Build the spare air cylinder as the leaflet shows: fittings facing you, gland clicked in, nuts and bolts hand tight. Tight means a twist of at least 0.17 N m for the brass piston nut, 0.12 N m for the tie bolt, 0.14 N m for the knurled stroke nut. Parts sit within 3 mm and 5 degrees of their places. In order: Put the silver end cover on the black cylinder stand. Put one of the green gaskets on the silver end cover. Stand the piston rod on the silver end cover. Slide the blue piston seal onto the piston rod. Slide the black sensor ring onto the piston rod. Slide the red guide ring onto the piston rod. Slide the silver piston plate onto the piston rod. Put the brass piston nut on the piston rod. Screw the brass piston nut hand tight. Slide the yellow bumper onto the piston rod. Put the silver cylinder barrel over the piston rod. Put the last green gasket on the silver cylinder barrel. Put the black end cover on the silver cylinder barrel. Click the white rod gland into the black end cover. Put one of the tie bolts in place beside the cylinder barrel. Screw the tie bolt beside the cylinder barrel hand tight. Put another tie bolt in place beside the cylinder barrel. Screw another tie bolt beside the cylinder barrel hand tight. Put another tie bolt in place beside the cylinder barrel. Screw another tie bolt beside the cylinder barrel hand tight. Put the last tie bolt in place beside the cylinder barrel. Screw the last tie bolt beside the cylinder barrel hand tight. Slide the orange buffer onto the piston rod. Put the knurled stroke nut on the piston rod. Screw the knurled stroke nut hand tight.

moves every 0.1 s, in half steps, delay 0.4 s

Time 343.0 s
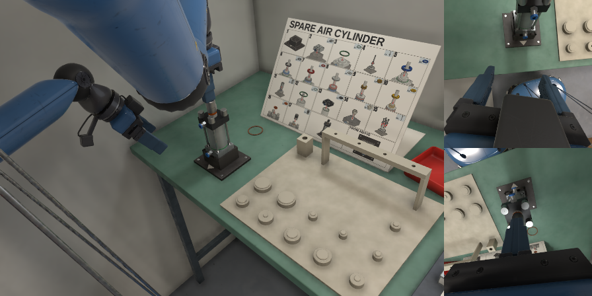C538 R475610436500600500459500591000e476553357 L441624419545586523545500411080e376566338

R506538499500622500500
R504538500500614500500
R504538500500572500500
hold
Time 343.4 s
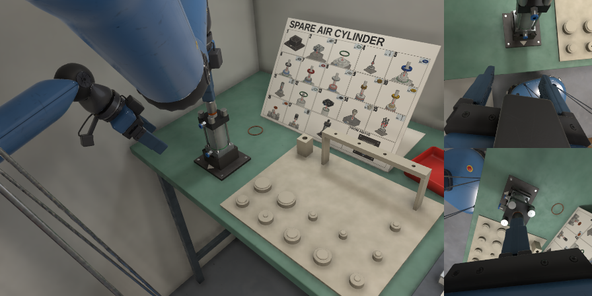C538 R475610436500600500545500589000e476553357 L441624419545586523545500411080e376566338

hold
R504538500500504500500
hold
R504536498
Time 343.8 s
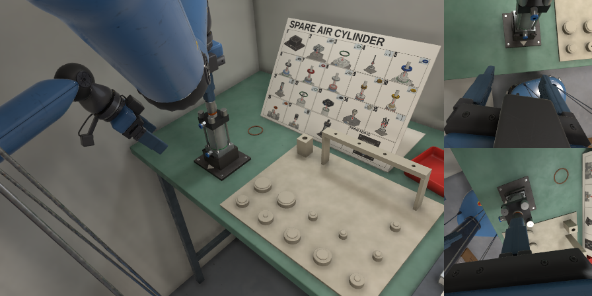C538 R475610437500600500584500555000e476553357 L441624419545586523545500411080e376566338

R504524498
R504510498
R502490500
R504470498500502498540
R515456489500502500540
R528460475500502500540
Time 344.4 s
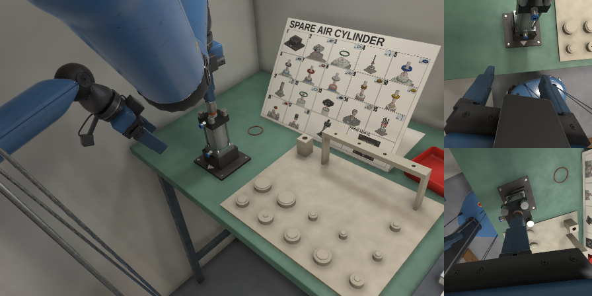C538 R475610436500600500584500554000e476554357 L441624420545586522545500411080e376566338

R546478461500502500540
R564494454500500500540
R572502451500500500540
R572504451500500500526
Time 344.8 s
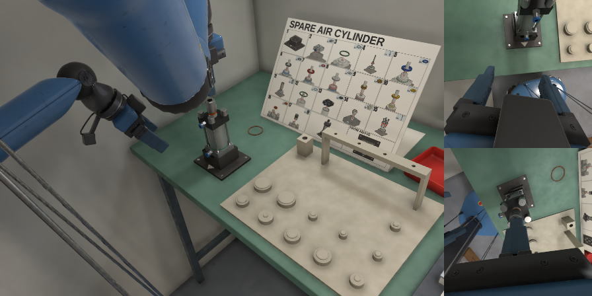C538 R478604435500600500585500553003e477555355 L442624420545587522545499411080e376566338

R568504451
R560502454
R547500463
R532500477
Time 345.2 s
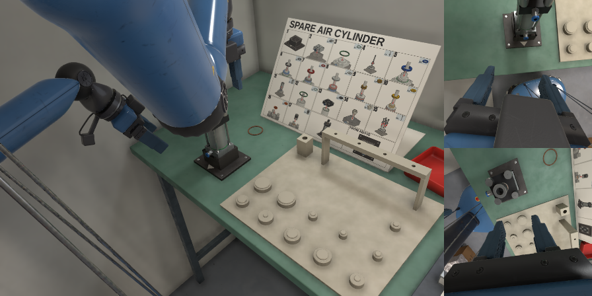C538 R491602425500600501585500553061e482561346 L442624420545586522545500411080e376566338

R515500490
hold
hold
hold
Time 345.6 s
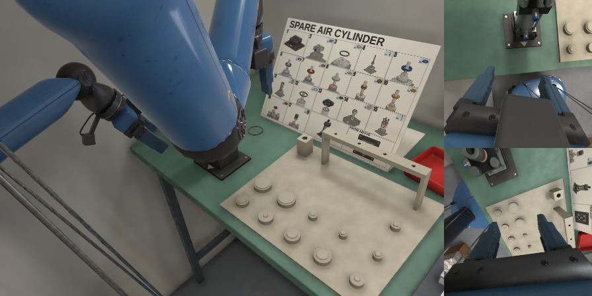C538 R503602416500600501585500553065e486564340 L442624420545586522545500411080e376566338

R500500498
R500500498
hold
hold
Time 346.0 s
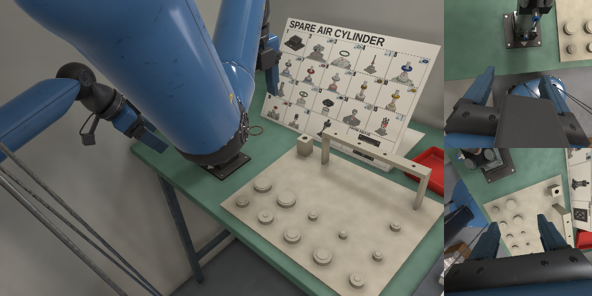C538 R504602415500600500585500553065e486564340 L442624420545587522545500411080e376566338

hold
hold
hold
hold
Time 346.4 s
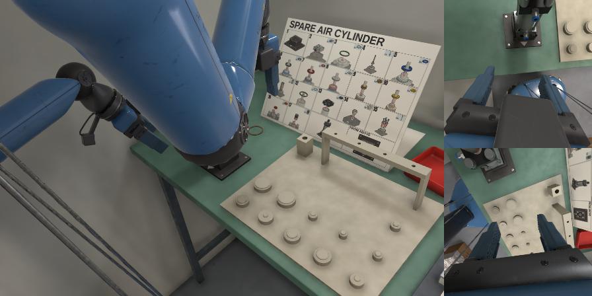C538 R504602415500600500585500553065e486564340 L442624420545586522545500411080e376566338

hold
hold
hold
hold
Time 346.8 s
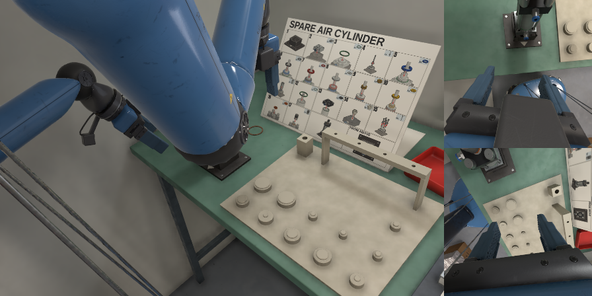C538 R504602415500600500585500553065e486564340 L442624420545587522545500411080e376566338

hold
hold
hold
hold
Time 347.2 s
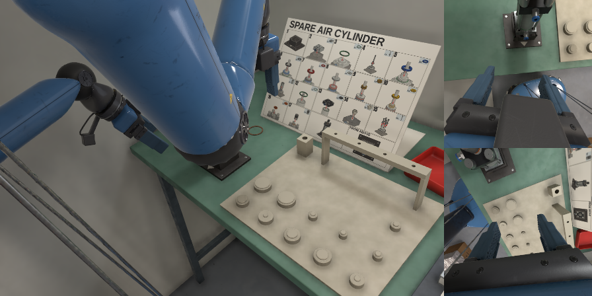C538 R504602415500600500585500553065e486564340 L442624420545587522545500411080e376566338

done
